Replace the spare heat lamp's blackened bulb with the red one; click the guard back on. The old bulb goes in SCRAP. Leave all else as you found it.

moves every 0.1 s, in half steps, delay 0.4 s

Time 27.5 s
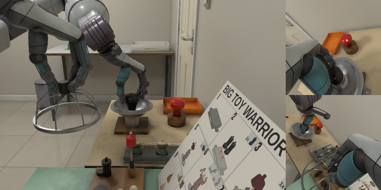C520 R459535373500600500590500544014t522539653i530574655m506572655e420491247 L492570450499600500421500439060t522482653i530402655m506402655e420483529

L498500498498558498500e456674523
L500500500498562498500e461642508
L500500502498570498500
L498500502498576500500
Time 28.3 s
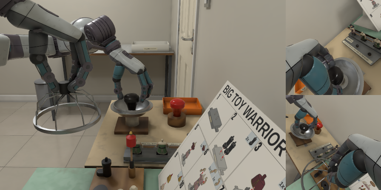C520 R459535373500600500590500544014t522539653i530574655m506572655e420491247 L491570450500600500405500532060t522482653i530402655m506402655e397540546

L500500502498584500500
L500500500500582500500
L500500500500578502500e549336487
L500500502500576502500
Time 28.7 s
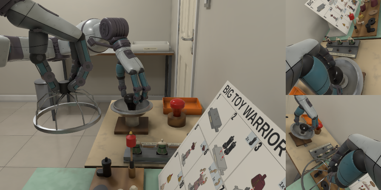C520 R459535373500600500590500544014t521539653i530574655m506572655e420491247 L491570450500600501441500581060t522482653i530402655m506402655e395544545

L500502502500578502500
L502500502500586502500
Rt502514496i499490497 L502502500502596502500
L502502498502604502500
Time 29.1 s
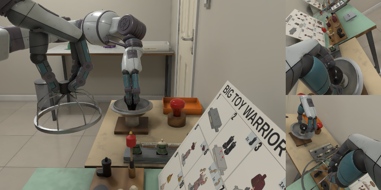C520 R459535373500600500590500544014t521539653i530574655m506573655e420491247 L490570450501600500495500600060t522482653i530402655m506402655e403521545

L500502498502610502500
L500502498502614502500
L502502500504614502500
L502502500504614500500e568448419
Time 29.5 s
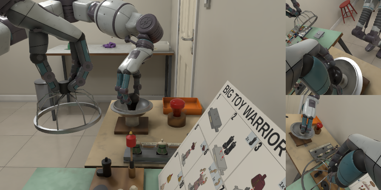C520 R459535373500600500590500544014t521539653i530574655m506573655e420491247 L491570451502600499556499583060t522482653i530402655m506402655e418496535

L502502498504610500500
L500500498504590500500
L500500500504564500500
L500500502504536500500
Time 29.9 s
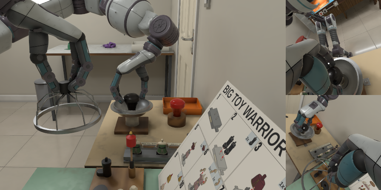C520 R459535373500600500590500544014t521540653i530575655m506573655e420491247 L491570452501600498599499517060t522482653i530402655m506402655e435486519

hold
L500500500
hold
Lt500498500i500502500m500502500
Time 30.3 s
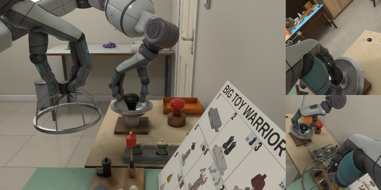C520 R459535373500600500590500544014t521540653i530575655m506573655e420491247 L492570451500600498592499460060t522482653i530402655m506402655e442480510

Lt500495500i500505500m500505500
Lt500495500m500505500
Lt500495500i500505500m500505500
Lt500501500i500505500m500505500
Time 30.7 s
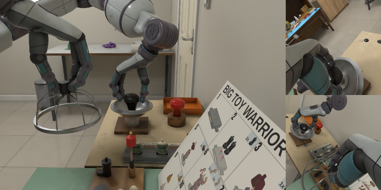C520 R459535373500600500590500544014t521540653i530575655m506573655e420491247 L492570452500600500591500458060t522482653i530402655m506402655e443479509

Li500505500m500505500
Lt499500500i501500500m500501500
Lt500491499i500503499m500501499
Lt501484498i500506499m500503499
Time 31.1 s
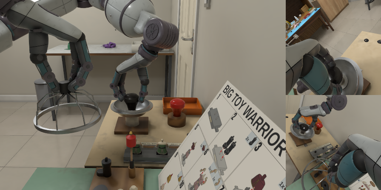C520 R459535373500600500590500544014t521540653i530575655m506573655e420491247 L492570452500600500591500458051t522479653i530407655m506408655e443479509

Lt501480497i499510498m500505498
L500500500500498500500t501482497m500506498
L498498500500484500500t501482497i500512498m500507498
L498498500500464500500i500512498
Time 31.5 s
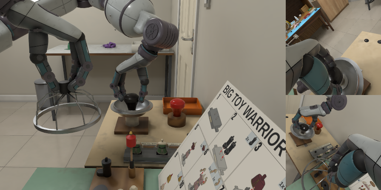C520 R459535373500600500590500544014t521540653i530575655m506573655e420491247 L492570452500600500591500458049t521479653i530410654m506409655e443479509

L498498500500432502500e484506520
L498496500500404502500
L498496500500390500500
L498496500500386500500
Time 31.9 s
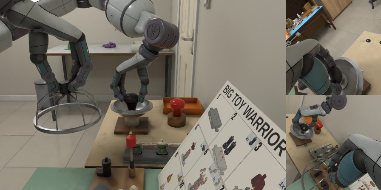C520 R459535373500600500590500544014t521540653i530575655m506573655e420491247 L492570452500600500594500465047t521477653i530410654m506410654e443479509

L498494500498386500500e423540576
L498494500498388500500
L500494498498398500500
L500494500498408498500
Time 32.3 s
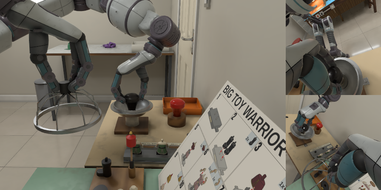C520 R459535373500600500590500544014t521540653i530575655m506573655e420491247 L491570451500600501595499531047t521477653i530410655m506409654e437482516

L500492500498416498500e414570563
L500492500498424498500e421598558
L500492502498430498500e431630551
L500492502498432498500e442658540
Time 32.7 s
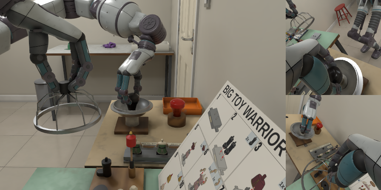C520 R459535373500600500590500544014t521540653i530575655m506573655e420491246 L491571451499600502547499588047t521477653i530410655m506409654e421491531

L502492500500430498500e452664525
L502492500500428498500e459650510
L502492500500426498500
L502492500502422498500
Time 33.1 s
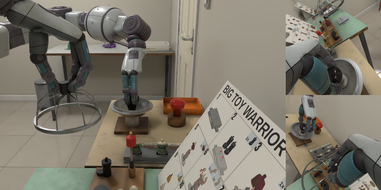C520 R459535373500600500590500544014t521540653i530575655m506573655e420491246 L490571450499600501495499600047t521476653i530409655m506408655e406510542

L502492502502416498500
L502492502502414498500
L502492502502414498500
L502492502502416500500
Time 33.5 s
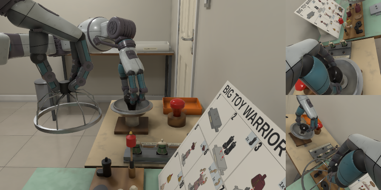C520 R459535373500600500590500544014t521540653i530575655m506573655e420491247 L491571450499600500446499584047t522476653i531409655m506409655e397538546

L502494500502420500500
L502494500504424500500
L502494500504426500500e551348489
L502496500502426500500
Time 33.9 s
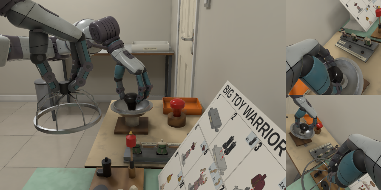C520 R459535373500600500590500544014t521540653i530575655m506573655e420491247 L491571449499600499407499537047t523476653i531409655m506409654e395544545

L502496500502426502500
L502496502502426502500
L502498502502420502500
L502498502502408502500
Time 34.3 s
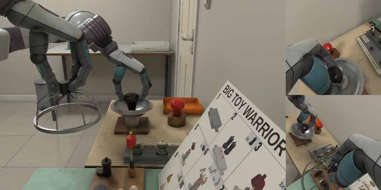C520 R459535373500600500590500544014t521540653i530575655m506573655e420491247 L492570450500600499402500482047t523477653i531410655m506410654e402521545

L502498502502398504500
L500500502502392504500
L500500502502398504500
L500500502500418502500
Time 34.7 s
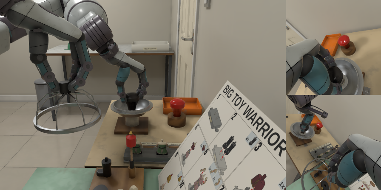C520 R459535373500600500590500544014t521540653i530575655m506573655e420491247 L492570450501600499427500432047t522477653i531410655m506410654e417490533

L498500502500444502500
L498500502500472502500
hold
L500500500
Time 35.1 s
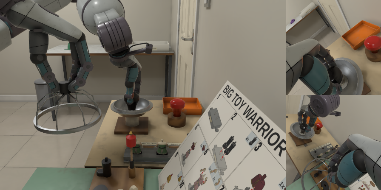C520 R459535373500600500590500544014t521540653i530575655m506573655e420491247 L493569451501600500491500400047t521477653i531410655m505410654e434474514

hold
Lt501489499i499507499m501504500
Lt500498500i500501500m500501500
Lt500501500i500499500m500499500
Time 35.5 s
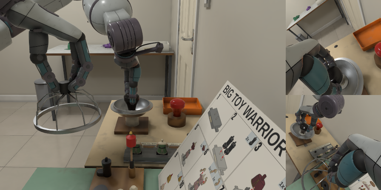C520 R459535373500600500590500544014t521540653i530575655m506573655e420491247 L492569451501600500509500400047t521477653i531410655m505410654e438472509

hold
Lt500501500i500499500m500499500
Li500499500m500499500
Lt500504500i500496500m500496500
Lt500505500i500493500m500493500
Lt500503500i499495500m500495500
Lt500500499
L500500500500506500500t500499500
L500500500500520500500
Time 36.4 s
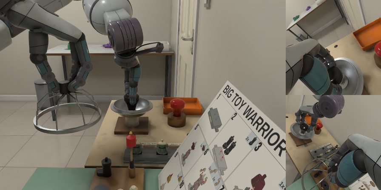C520 R459535373500600500590500544014t521540653i530575655m506573655e420491247 L492569451500600500509500400053t521480653i531407655m505407655e438472509

L500500500500544500500
L500498498498576500500
L498498498498600498500
L498496498498610496500
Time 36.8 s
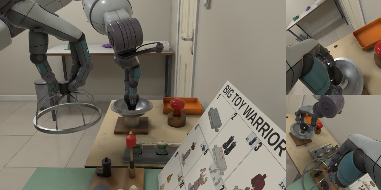C520 R459535373500600500590500544014t521540653i530575655m506573655e420491247 L493569451500600500507500400060t521483653i530402655m505402655e438472510

L498498498498606496500
L498498498498594496500
L498498500498582496500
L498498500498574496500
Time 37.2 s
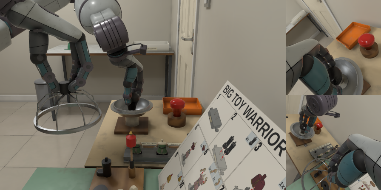C520 R459535372500600500590500544014t521540653i530575655m506573655e420491247 L493569451499600500460500408060t521483653i530402655m505402655e430476518

L498498500498570498500
L500500500498566498500
L500500500498564498500e454670521
L500500500498570498500
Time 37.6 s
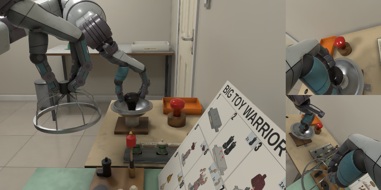C520 R459535373500600500590500544014t521540653i530575655m506573655e420491247 L492569450499600501411500455060t521482653i530402655m505402655e412496537

L498500502498576498500
L498498502498582498500e472578497
L498498502498584500500
L498498502498586500500
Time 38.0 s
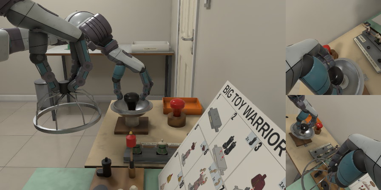C520 R459535373500600500590500544014t521540653i530575655m506573655e420491246 L492569450500600501400500502060t521482653i530402655m505402655e401528545

L500500502498586500500
L500500502500584500500
L500500502500582502500
L500500502500578502500
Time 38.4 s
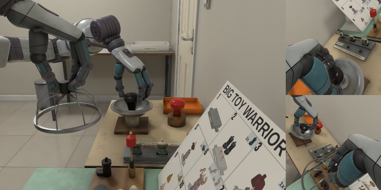C520 R459535373500600500590500544014t521540653i530575655m506573655e420491247 L491569450500600501418500557060t521482653i530402655m505402655e395546545

L500498502500572502500e545330483
L500500502500568502500
L500502500500572502500
L502502500500580502500
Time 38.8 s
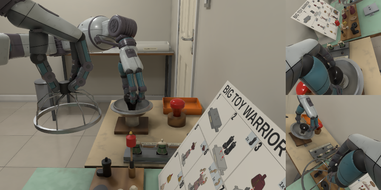C520 R459535373500600500590500544014t521540653i530575655m506573655e420491247 L491570450501600501466500594060t521482653i530402655m505402655e399534545

L502502500500588502500
L502502500500600502500
L500502500502608502500
L500502498502612500500
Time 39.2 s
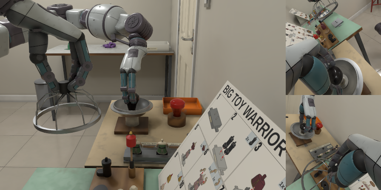C520 R459535373500600500590500544014t521540653i530575655m506573655e420491247 L490569451501600500518499598060t521482653i530402655m505402655e409504540

L502502498502614500500
L502502500504614500500e566444419
L502500500504612500500
L502498498504592500500
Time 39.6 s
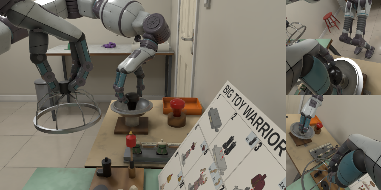C520 R459535373500600500590500544014t521540653i530575655m506573655e420491247 L491569452501600499577500564060t521482653i530402655m505402655e427490527

L502498500504568500500
L500500502504538500500
L500500502504514500500
L500500500
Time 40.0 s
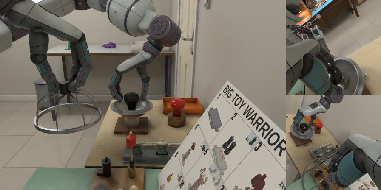C520 R459535373500600500590500544014t521540653i530575655m506573655e420491247 L491570452501600498599499489060t521482653i530402655m505402655e440481513

hold
Lt500499500i500502500m500502500
Lt500495500i500505500m500505500
Li500505500m500505500
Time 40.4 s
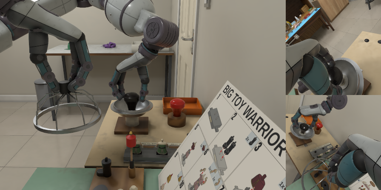C520 R459535373500600500590500544014t521540653i530575655m506573655e420491247 L492569452500600499591500458060t521482653i530402655m505402655e443479509

Lt500495500i500505500m500505500
Lt500501500i500506500m500505500
Li500506500m500505500
Lt500497499i500502499m500501499
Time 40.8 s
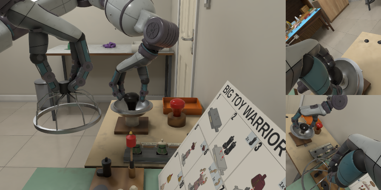C520 R459535373500600500590500544014t521540653i530575655m506573655e420491247 L492569452500600500591500458057t521481653i530404655m505404655e443479509

Lt501488499i500505499m500501499
Lt501481497i500508498m501503499
Lt502480497i500510498m501505499
L500500500500498500500i500512498m500507499
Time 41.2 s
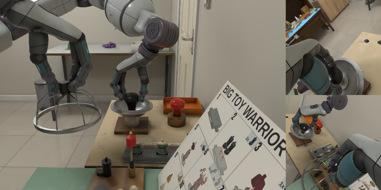C520 R459535373500600500590500544014t521540653i530575655m506573655e420491247 L492569452500600500591500458051t521481654i530409655m505409655e443478509

L498498500500486500500t501482497
L498498500500468500500m500507498
L498498500500436500500e484506520
L498496500500406500500
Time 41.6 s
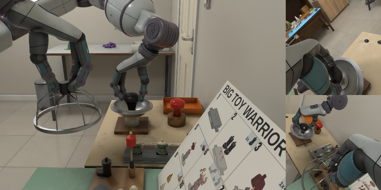C520 R459535373500600500590500544014t521540653i530575655m506573655e420491247 L492569452500600500591500458048t521477653i530409655m506409654e443479509

L498496500500390500500
L498494500500386500500
L498494500498386500500e425536574
L498492500498388500500
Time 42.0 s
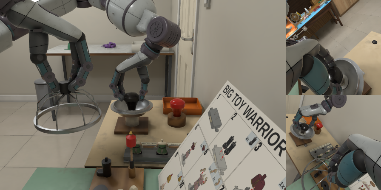C520 R459535373500600500590500544014t521540653i530575655m506573655e420491247 L491569452500600500598500481048t521478653i530410655m506409654e442479511

L500492500498398500500
L500492500498410498500
L500490500498418498500
L500490500498426498500e425594558
